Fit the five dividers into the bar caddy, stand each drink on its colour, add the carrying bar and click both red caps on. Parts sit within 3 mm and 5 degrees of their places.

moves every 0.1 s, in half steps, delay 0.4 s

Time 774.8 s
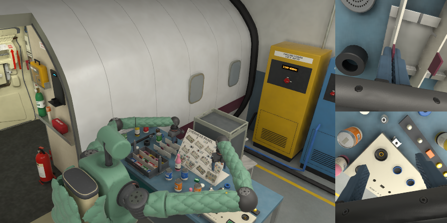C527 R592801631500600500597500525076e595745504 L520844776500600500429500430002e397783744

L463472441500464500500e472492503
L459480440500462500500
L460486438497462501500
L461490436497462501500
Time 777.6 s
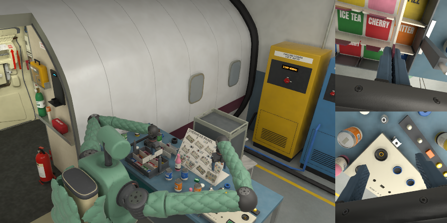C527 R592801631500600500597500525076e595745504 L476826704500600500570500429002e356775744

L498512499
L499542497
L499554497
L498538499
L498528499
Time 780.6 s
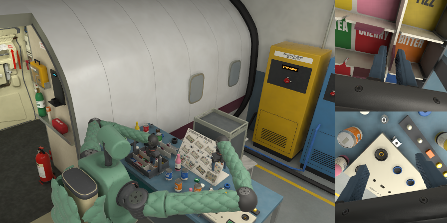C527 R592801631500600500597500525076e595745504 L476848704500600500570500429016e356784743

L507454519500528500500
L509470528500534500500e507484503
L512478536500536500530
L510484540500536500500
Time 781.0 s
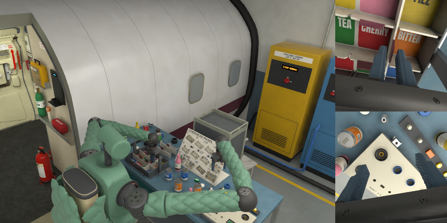C527 R592801631500600500597500525076e595745504 L476841705500600500568500427016e356782744

L512488541500538500500
L510492540500536500500
L512494541500536500500
L512494541501536498500
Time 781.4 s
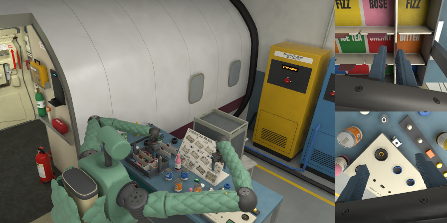C527 R592801631500600500597500525076e595745504 L478834711500600500549500413016e356778744

L513494539503536499500
L512496541502536501500
L512496541500536500500e521500503
L512498541500536500500e521498503
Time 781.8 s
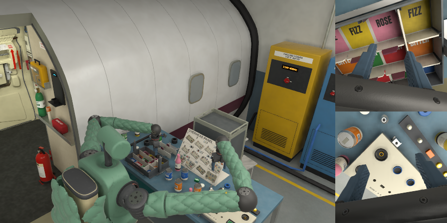C527 R592801631500600500597500525076e595745504 L481833720500600499522499403046e357778744

L512498541501536498500e521496503
L510498540501536498500e521500503
Re501500516 L512496541500538500500
L513496539502536501500
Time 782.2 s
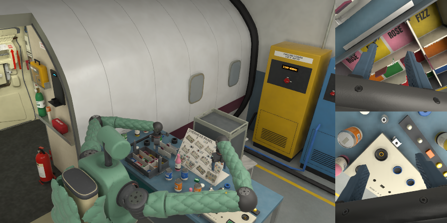C527 R592801631500600500597500525076e595745504 L484832729500600499495499400046e358778744

L512496541503536499500
L510500540501536498500
L512496541500536500500
L512498536500534500500
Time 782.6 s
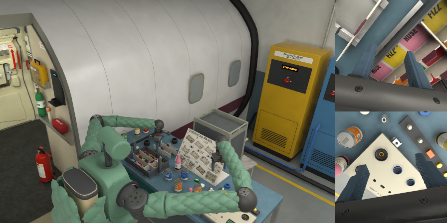C527 R592801631500600500597500525076e594745504 L487833739500600499467499406046e360777744

L510498531500528500500
L507498523503522499500
L504496515503514499500
hold
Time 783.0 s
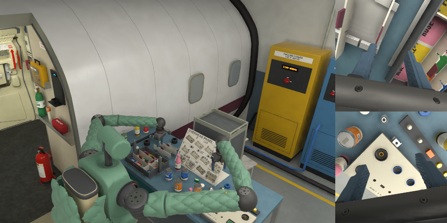C527 R592801631500600500597500525076e594745504 L490833748500600499442499418046e363776745

hold
L499498497500500500500
hold
L502506495
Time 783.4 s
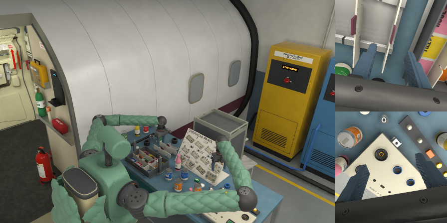C527 R592801631500600500597500525076e594745504 L492833754500600500429500429046e365777745

L507520490
L508538486
L508550486
L507550490
L502538495
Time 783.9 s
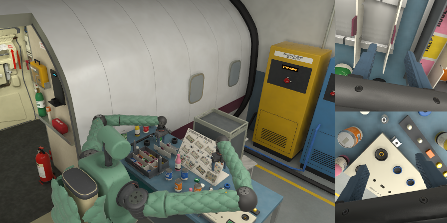C527 R592801631500600500597500525076e594745504 L492833754500600500429500430046e366777745

L500522496
L499510497
L498502499
hold
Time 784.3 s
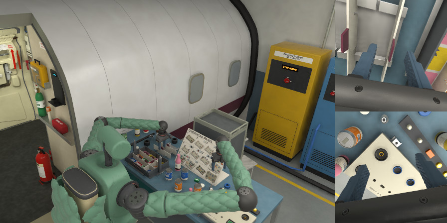C527 R592801631500600500597500525076e594745504 L495844751500600500429500430046e368782745

L499498497500500500460
L499498497500500500460
L498496499500500500460
L498496499500500500460
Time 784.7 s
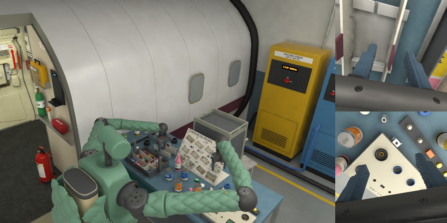C527 R591801631500600500597500525076e594745504 L495848751500600500429500430046e368783745

L498496499500500500479
Le517500501
hold
hold
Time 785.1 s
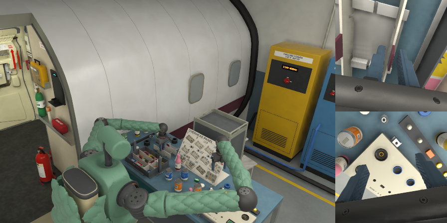C527 R592801631500600500597500525076e594745504 L495848751500600500429500430010e368783745

L499498497
hold
hold
L499474497
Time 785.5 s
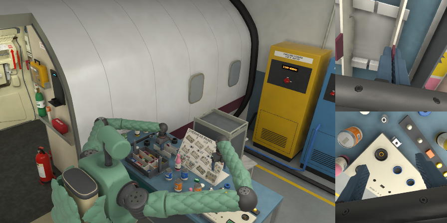C527 R592801631500600500597500525076e594745504 L495848751500600500429500430002e368783745

L499448497
L497430497500492500500
L494426495500484500500e508476502
L488442488500474500500e502478501
L481462478500466500500
L477478474500464500500
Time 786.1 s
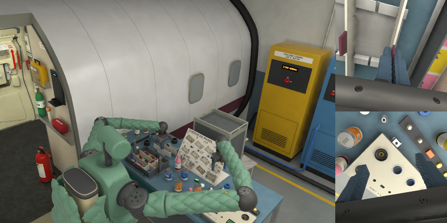C527 R592801631500600500597500525076e594745504 L495843751500600500429500430002e368781745

L473482472500462500500
L472486470500462500500
L472488470500462500500
L472490470500462500500
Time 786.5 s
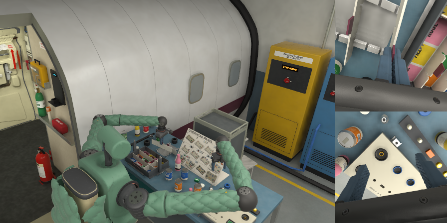C527 R592801631500600501597500525076e594744504 L492831748500600500443500418002e365776745

L471492467498464499500e487496499
L471494467498464499500
L470494469500462500500
L472496470499462502500
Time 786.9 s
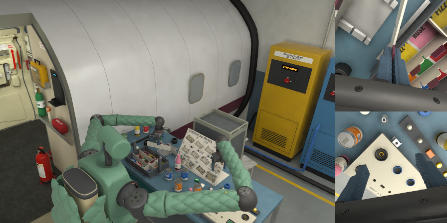C527 R592801631500600500597500525076e594744504 L487828742500600500470500405002e360776744

L472496470499462502500
L471496467500464500500
L471496467500464500500
L471494467500462500500
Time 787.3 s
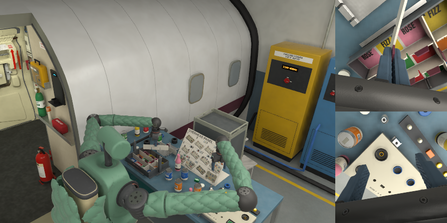C527 R592801631500600500597500525076e594745504 L481827736500600500498500400002e354775743

L471494467500462500500
L473496468500464500500e487496499
L472498470498464499500
L472496470498464499500
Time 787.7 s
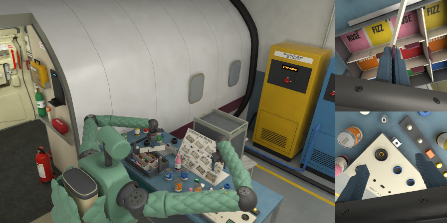C527 R592801631500600500597500525076e594745504 L474827729500600500526500404002e348776742

L476496471500466500500
L480496477500474500500
L486496483499482502500
L493496490499490502500
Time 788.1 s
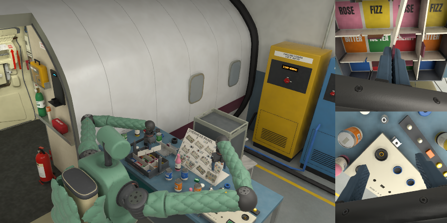C527 R592801631500600500597500525076e594745504 L468827722500600500553500415002e343775741

hold
hold
L498528499501500498500
L496556498
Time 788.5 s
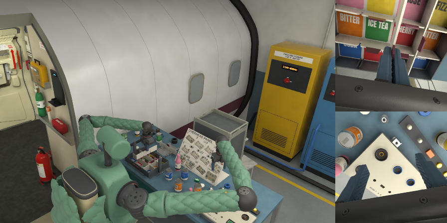C527 R591801631500600500597500525076e594745504 L464826718500600500569500428002e340775740

L496550498
L499532497
L499532497e512508503
L499536497e512508503
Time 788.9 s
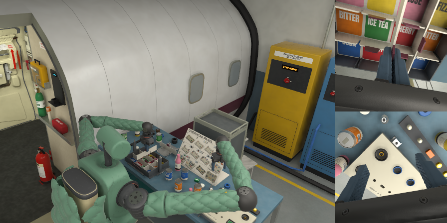C527 R592801631500600500597500525076e594745504 L464829717500600500570500429002e339776740

L501538498
L499536497
L499526497
L498514499
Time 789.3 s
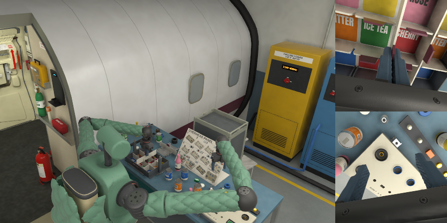C527 R591801631500600500597500525076e594745504 L464839717500600500570500429002e339779740

hold
L498500499
hold
hold
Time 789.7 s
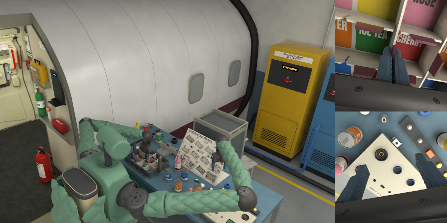C527 R592801631500600500597500525076e594745504 L464847717500600500570500429002e339782740

L498498499
hold
hold
hold
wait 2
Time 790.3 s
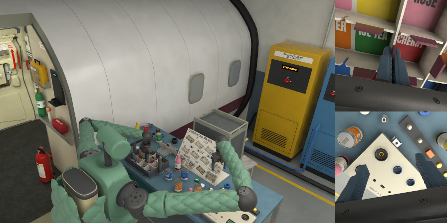C527 R592801631500600500597500525076e594745504 L464848717500600500570499429002e339782739

hold
hold
L499498497500500500514
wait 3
L499492497
L501472498
L502454501501502498500
L508444506501514498500
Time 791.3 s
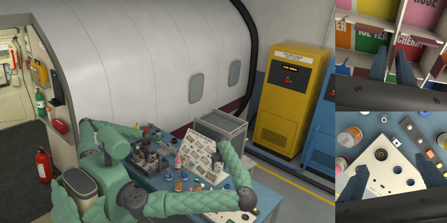C527 R592801631500600500597500525076e594745504 L464848717500600500570499429016e339782739

L513448515500526500500
L523460526501532503500
L531474534502536501530
L532484536500536500500
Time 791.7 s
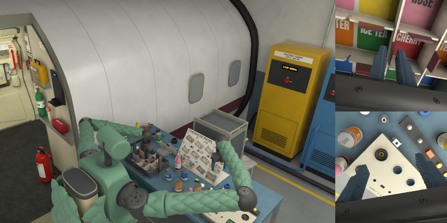C527 R592801631500600500597500525076e594745504 L464843718501600500570499428016e339780739

L533488539500536500500e542496510
L534490537500536500500e542496510
L533492539500536500500e542496510
L533494539501536498500
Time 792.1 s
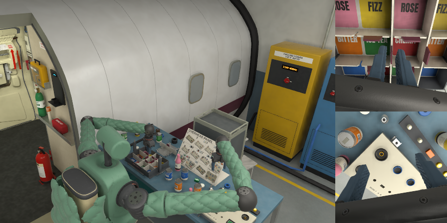C527 R592801631500600500597500525076e594745504 L469834723500600500551500414016e343778741

L535496540503536499500
L535494540502536501500
R499498497 L533498539500538500500
L533498539501538498500
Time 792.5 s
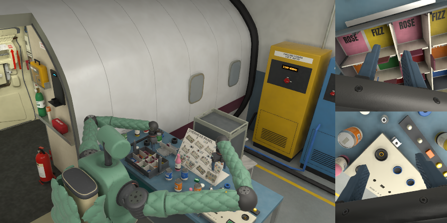C527 R591801631500600500597500525076e594745504 L476833732500600499526499403046e350777742

L535498540501536498500
L533496539502536501500
L534496537502536501500e550500505
L535496540500536500500e548500505
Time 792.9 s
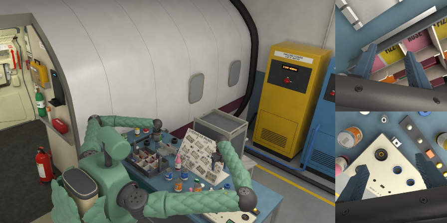C527 R592801631500600500597500525076e594745504 L484833741500600499498499400046e357777744

L533498539501536498500e553498504
L533498539503536499500
L534494537503536499500
L532496536500534500500
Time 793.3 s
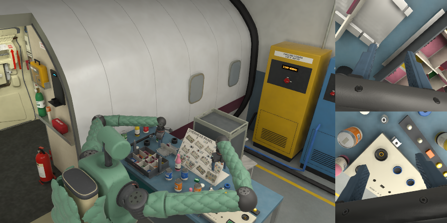C527 R592801631500600500597500525076e594745504 L492833751500600500470500405046e365777745

L529498533500532500500
L523498526501526498500
L516496518501518498500
L505496509
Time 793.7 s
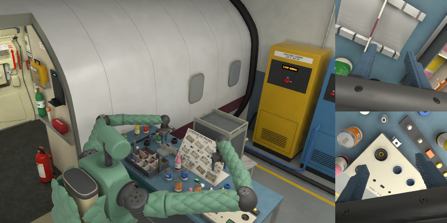C527 R592801631500600500597500525076e594745504 L500832760500600500445500417046e373777746

hold
L498496499502500501500
hold
L499502497
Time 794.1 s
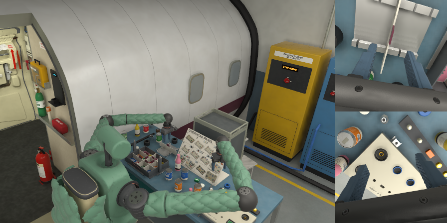C527 R592801631500600500597500525076e594745504 L505833766500600499429500429046e379777746

L503516493
L508532488
L510546487e525522498
L508552488e527518499
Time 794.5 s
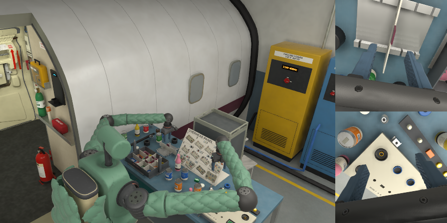C527 R592801631500600501597500525076e594745504 L505832766500600500429500430046e380777746

L504544491e527518499
L500528496e521524498
L498512499e516516499
L498508499
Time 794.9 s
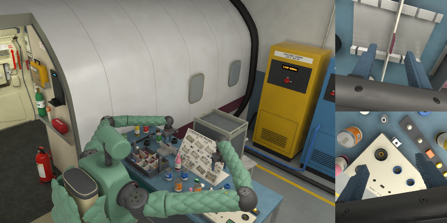C527 R592801631500600500597500525076e594744504 L507840765500600500429500430046e381780746

hold
hold
L498496499500500500460
L498496499500500500460
